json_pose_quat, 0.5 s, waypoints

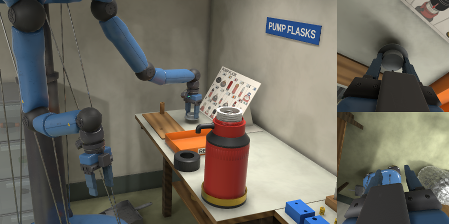R 412 -303 115, 17 -3 -99, -15 -99 0, 60. L 315 681 36, 0 0 -100, 92 -38 0, 54. Base. Camera 1055 -1155 735, -41 85 -33, 90 44 2
{"right": {"position": [0.412, -0.303, 0.115], "rotation": [0.008, 0.993, -0.076, 0.085], "gripper": 0.060}, "left": {"position": [0.315, 0.681, 0.036], "rotation": [0.001, 0.831, 0.556, 0.001], "gripper": 0.054}, "base": [0.000, 0.000, 0.000]}

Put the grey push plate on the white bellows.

{"left": {"position": [0.303, 0.518, 0.136], "rotation": [-0.032, 0.876, 0.476, 0.079], "gripper": 0.049}}
